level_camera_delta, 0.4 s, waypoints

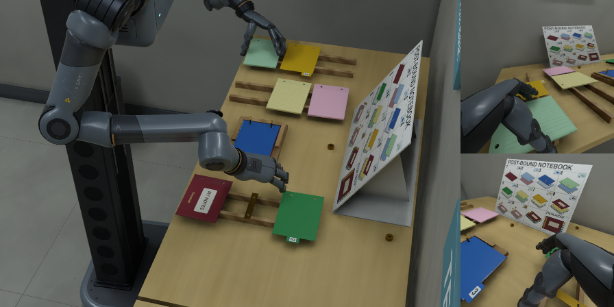R 50 1223 1269, 0 88 48, 100 5 -8, 96, tips 17 -12 122, 29 104 124, 6 106 125, -18 106 121. L 77 1253 1856, -2 81 -58, -96 15 24, 96, tips 17 13 122, 29 -106 123, 6 -108 124, -18 -107 121. Base. Camera 1288, -1 67 74, 100 2 0

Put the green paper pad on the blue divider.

R500500500t500500500i500502500m500500500r500500500 L502509499t500502499i500497499m500498499r500498499 B500500500
